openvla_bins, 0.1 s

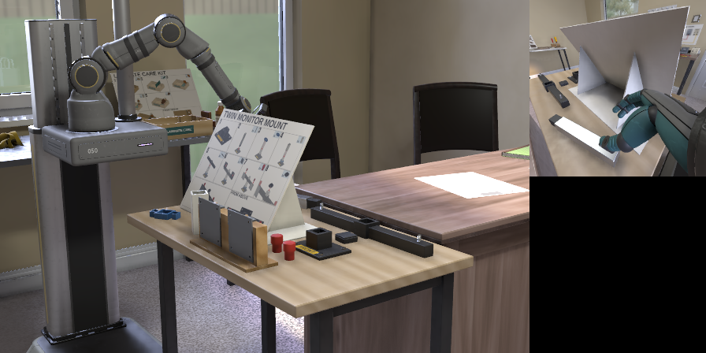R -21 -49 2057, 59 77 -23, -56 19 -81, 45, tips 13 11 104, 20 68 106, 5 68 105. Base. Camera 514, -2 -98 -22

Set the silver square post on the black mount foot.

131 136 128 128 133 129 141 128 128 128 128 128 128 128 128 128 128 128 128
